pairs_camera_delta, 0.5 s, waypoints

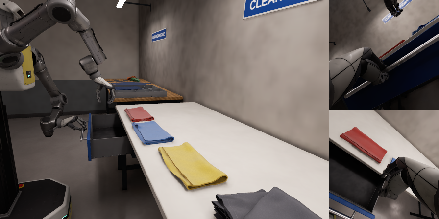R -361 -50 1190, -16 97 20, 93 8 36, 35, tips 14 26 134, 25 76 135, 6 77 135, -11 77 131. L -563 132 1393, 70 58 41, -63 78 -3, 0, tips 17 -43 133, 25 -56 136, 6 -53 134, -12 -59 130. Base. Camera 1227, 3 -97 -24

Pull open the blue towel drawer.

R: position x=-1 y=+0 z=+0 rotation rx=-0.1 ry=+0.0 rz=+0.1 grip=-1 thumb thumb_x=+0 thumb_y=+0 thumb_z=+0 ring ring_x=+0 ring_y=+0 ring_z=+0 | L: position x=-33 y=+0 z=-12 rotation rx=+0.1 ry=+0.2 rz=+0.0 grip=+1 thumb thumb_x=-1 thumb_y=-26 thumb_z=-12 index index_x=-6 index_y=+22 index_z=-10 middle middle_x=+0 middle_y=+2 middle_z=-1 ring ring_x=+0 ring_y=+2 ring_z=-1
